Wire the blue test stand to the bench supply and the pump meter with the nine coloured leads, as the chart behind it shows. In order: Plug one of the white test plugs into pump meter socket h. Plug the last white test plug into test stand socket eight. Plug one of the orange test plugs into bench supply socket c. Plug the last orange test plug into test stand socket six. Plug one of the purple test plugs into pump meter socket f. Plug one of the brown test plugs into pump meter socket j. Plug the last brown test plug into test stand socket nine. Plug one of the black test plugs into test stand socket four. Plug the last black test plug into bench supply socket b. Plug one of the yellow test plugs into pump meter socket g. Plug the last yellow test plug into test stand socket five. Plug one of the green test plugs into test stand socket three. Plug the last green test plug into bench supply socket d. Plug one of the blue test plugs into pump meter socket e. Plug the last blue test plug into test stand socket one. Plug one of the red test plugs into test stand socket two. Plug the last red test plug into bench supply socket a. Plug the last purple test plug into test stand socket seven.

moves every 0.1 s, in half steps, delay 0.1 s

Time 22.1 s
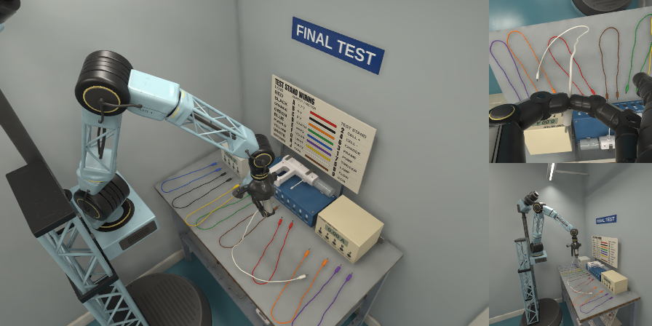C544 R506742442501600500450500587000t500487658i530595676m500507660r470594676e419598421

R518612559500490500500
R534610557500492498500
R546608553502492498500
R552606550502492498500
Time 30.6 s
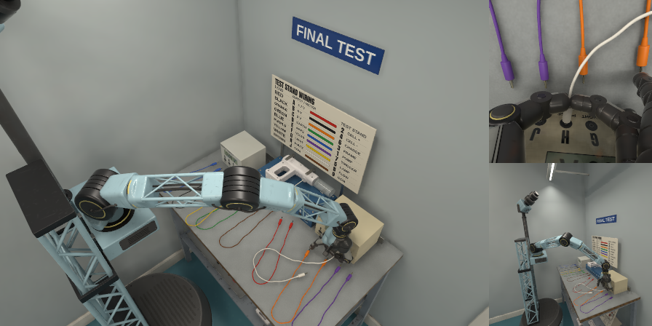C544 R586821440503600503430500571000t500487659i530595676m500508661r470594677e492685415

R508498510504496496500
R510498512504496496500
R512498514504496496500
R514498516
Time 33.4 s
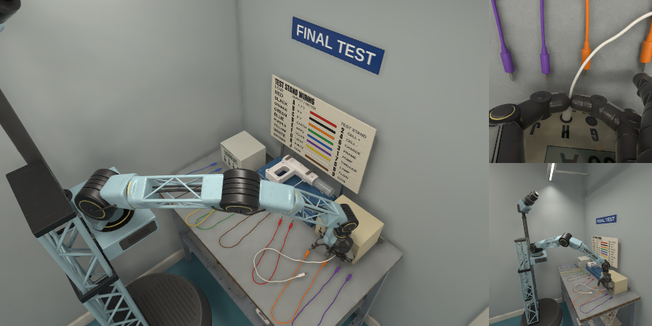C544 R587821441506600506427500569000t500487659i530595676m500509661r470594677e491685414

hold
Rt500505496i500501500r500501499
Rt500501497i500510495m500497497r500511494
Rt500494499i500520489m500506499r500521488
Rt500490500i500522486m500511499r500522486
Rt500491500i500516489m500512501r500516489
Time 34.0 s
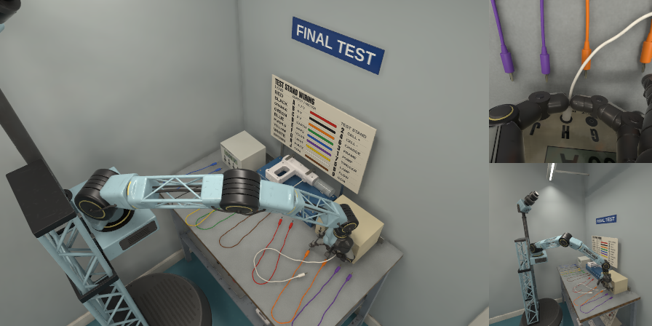C544 R587821441506600506427500569004t500484658i530609669m500511659r470609669e491686414

Ri500512490m500507501r500512490
Rt500498499
hold
hold
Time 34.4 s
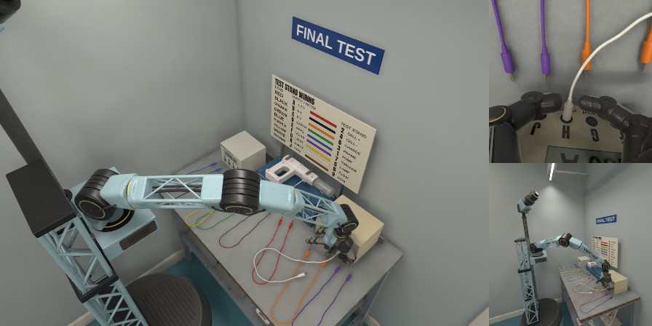C544 R587821441506600506427500569019t500478658i530623658m500520660r470623658e491685413

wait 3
R498496500
R496484498
R494476496
R496482496
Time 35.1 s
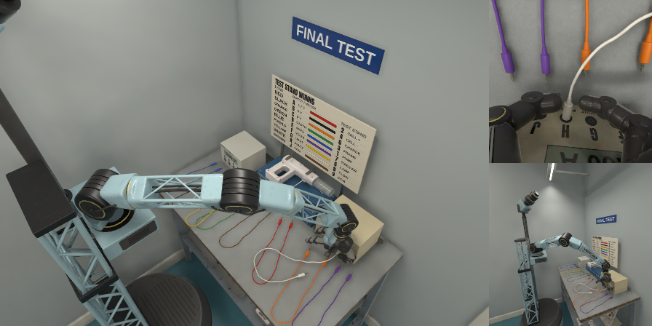C544 R587820441506600506427500568019t500478657i530624657m500520660r470624657e491684413

hold
hold
hold
R500484500
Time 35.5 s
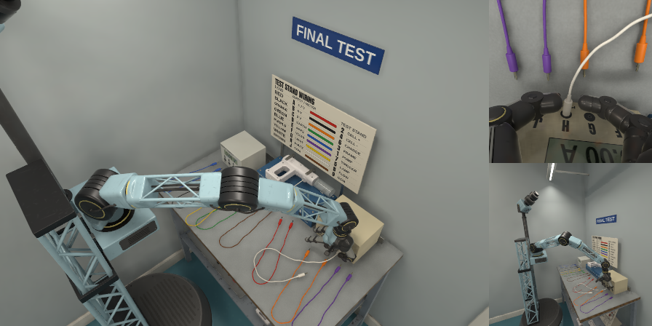C544 R586818441506600506427500568019t500478657i530624657m500520660r470624657e490682413

R496468498
R484452493500504500500
R465446483500510500500
R441454472500518502500
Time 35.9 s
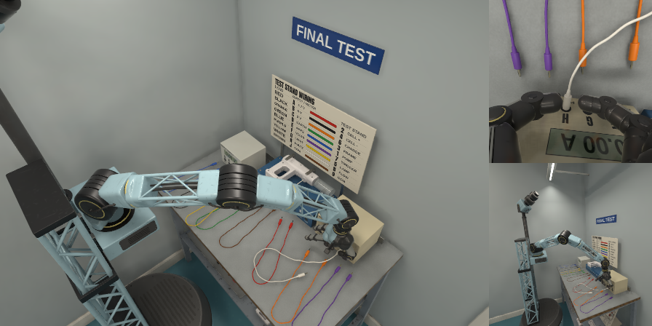C544 R585812440506600506428500569019t500478657i530624657m500520660r470624657e489677412

R419468463498526502500
R407484457498530504500
R402492453498530504500
R402498453498528506500
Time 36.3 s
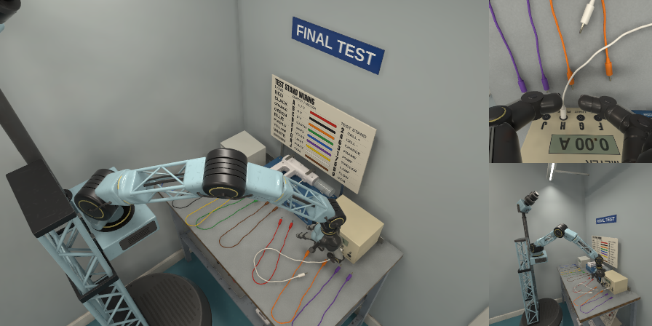C544 R570805433507600504440501580019t500478657i530624657m500520660r470624657e481660409

R407500455498528506500
R417500461498526504500
R431500468500522504500
R451502478500514504500
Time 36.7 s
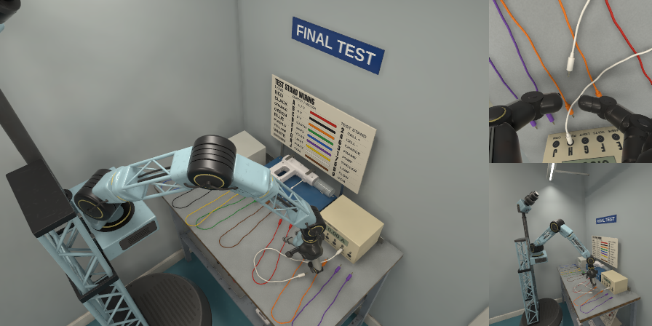C544 R552805424505600502458500591019t500478657i530624657m500520660r470624657e474648407

R472502487500508504500
R488502494500504502500
hold
hold
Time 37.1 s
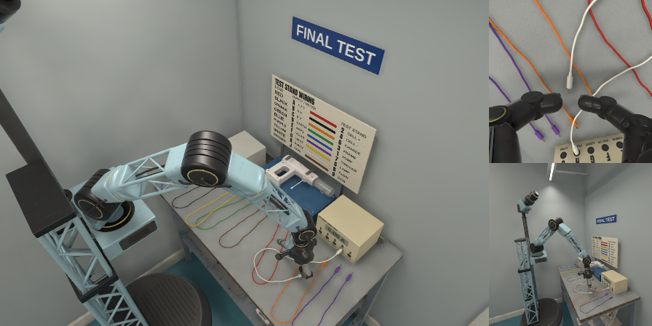C544 R544806420504600502465499594019t500478657i530624657m500520660r470624657e472645406

hold
hold
hold
R496514500
R494532500
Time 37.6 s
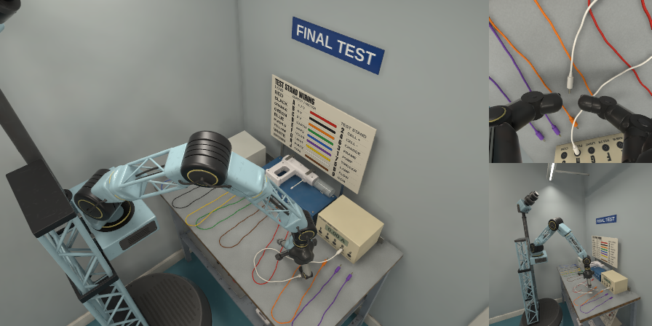C544 R544806420504600502465499594019t500478657i530624657m500520660r470624657e472645406

R492558500498500500500
R492576502
R492580502
R494572498
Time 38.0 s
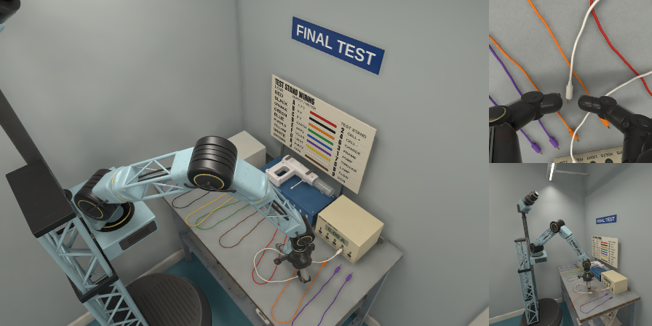C544 R543816420503600501465500594019t500478657i530624657m500520660r470624657e476652407

R496552498
R498534502
R500514502
R500504500
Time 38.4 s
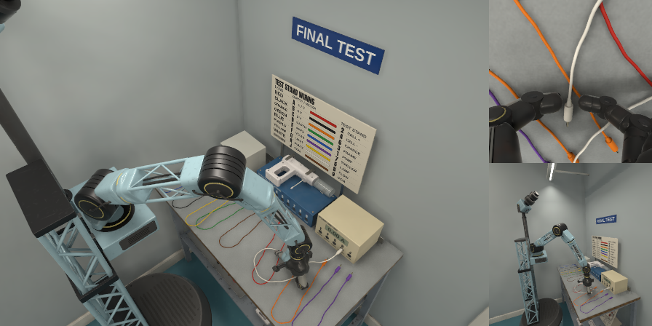C544 R542828420503600501465500594019t500478657i530624657m500520660r470624657e481660408

hold
hold
Rt500503500m500498500
Rt500506500m500495500
hold
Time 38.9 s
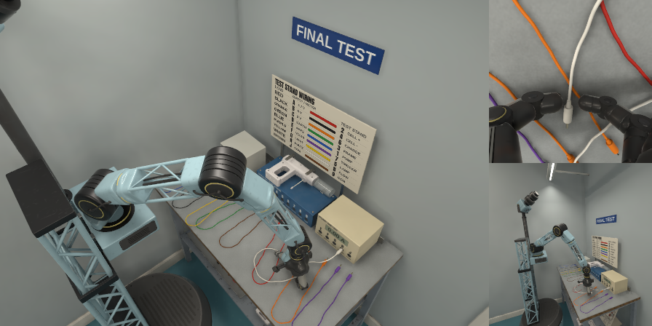C544 R542828420504600501465500594018t500479657i530624657m500520660r470624657e481660408

Rm500495500
Rt500503501m500495500
Rm500495500
Rt500503500m500495500
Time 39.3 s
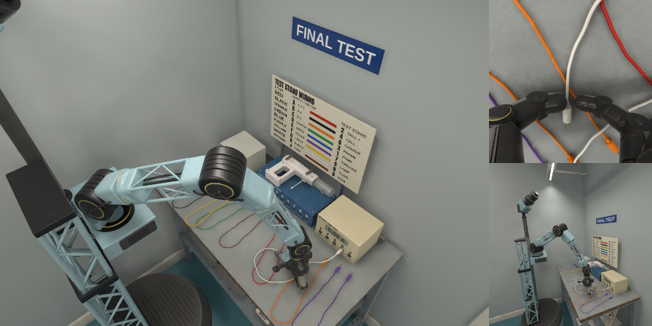C544 R542828420504600501465500594008t500484658i530624657m500514660r470624657e481660408

Rt500504500m500494500
Rt500504500m500494500
Rt500504500m500494500
Rt500501500m500494500
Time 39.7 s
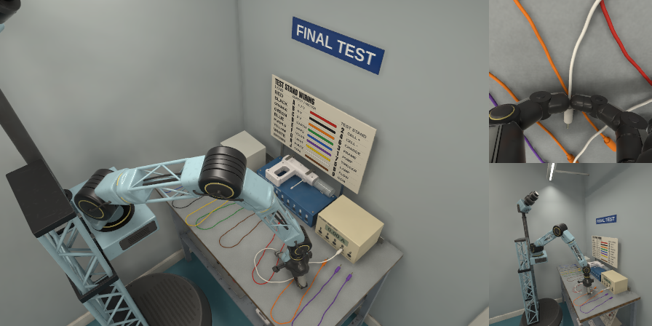C544 R542828420504600501465500594000t500487658i530624657m500509661r470624657e481660408

Rt500502498i500499501m500496497r500499501
Rt500504497i500496504m500493495r500498502
Rt500505497i500494505m500492495r500496504
Rt500505497i500492506m500491495r500494505
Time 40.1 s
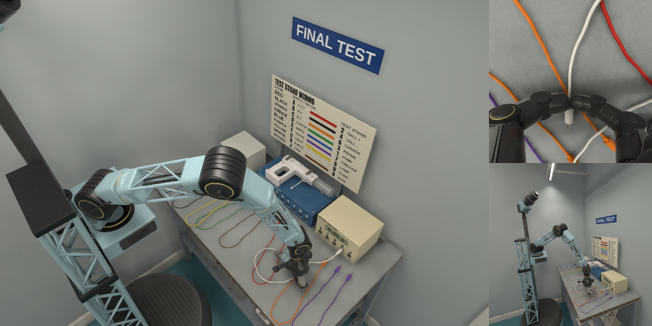C544 R542828420504600501465500594000t500488658i530623659m500508661r470623658e481660408

R500498500t500506497i500492506r500492506
R500484500i500492506m500490495r500492506
R498464500i500492505m500489494r500492506
R494432506t500507496i500492505m500488493r500493505
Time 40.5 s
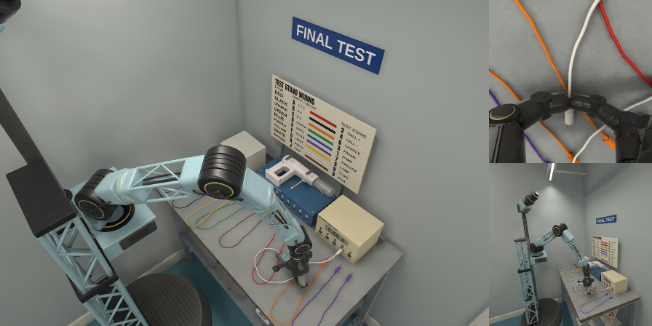C544 R542827420504600501465500594000t500488658i530613666m500508661r470614665e481659408

R484410514500498500500i500492505r500492505
R467412533500494502500t500508495i500494504m500487492r500492505
R448430552500490502500i500493504m500486492r500492505
R434458568500488502500i500492504r500492505
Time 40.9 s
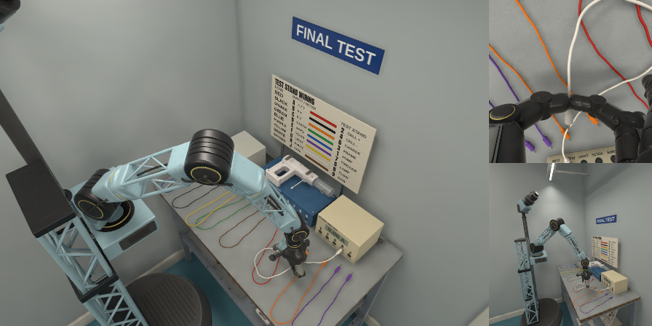C544 R538810425504600501462500593000t500488658i530604672m500508661r470605671e474646409

R426480580500486502500i500493504r500493504
R435494592500484502500
R453498602500482502500
R483500609500480502500t500509495i500498501r500498500
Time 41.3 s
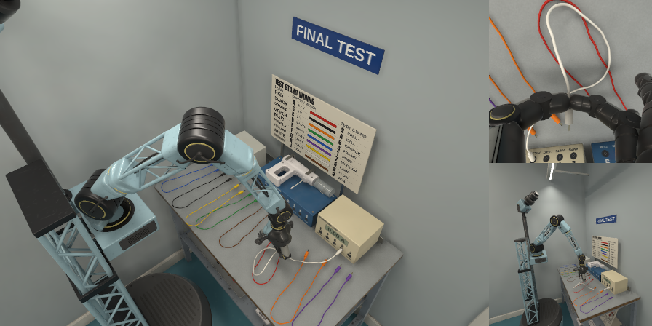C544 R524806442503600501452500588000t500488658i530597676m500508661r470598675e469636419

R509500612500482502500
R535500609500484502500r500498501
R549504603500484502500
R555512594500484502500
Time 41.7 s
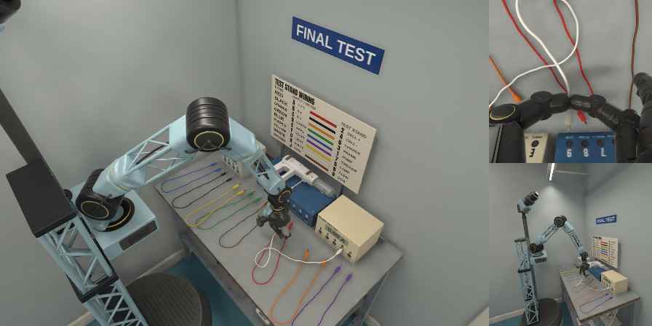C544 R527806464502600501442500581000t500488659i530596676m500508661r470595676e471638432

R551522584500486500500
R538540561500492500500
R525556539
R525562525502498498500
